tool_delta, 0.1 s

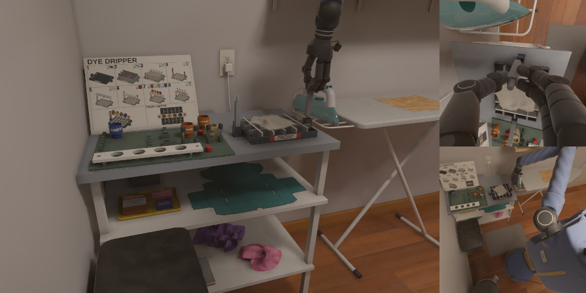R 346 231 1126, -6 98 18, 28 19 -94, 11, tips 0 -17 176, 15 16 179, -15 16 178. Base. Camera 402, 0 39 92, 100 0 0

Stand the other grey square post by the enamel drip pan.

R501501504496500503489t500509497i500490496m500493498 B500500500
